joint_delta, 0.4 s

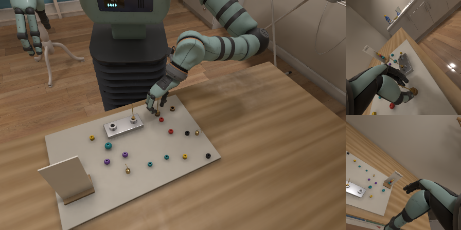R joints 106 78 -64 129 -130 105 -136, 435 -170 1135, 0 0 -100, 100 0 0, 81, tips 13 -10 103, 18 89 104, 3 90 105. L joints 51 51 -45 122 82 -79 39, 438 84 899, 0 0 -100, -57 82 0, 20, tips 13 -23 104, 20 -57 105, 5 -56 105. Torso joints 229. Camera 895 31 1401, -63 14 -76, 13 99 8

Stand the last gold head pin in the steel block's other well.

L479489492486470519481491t500495500i500505500m500505500
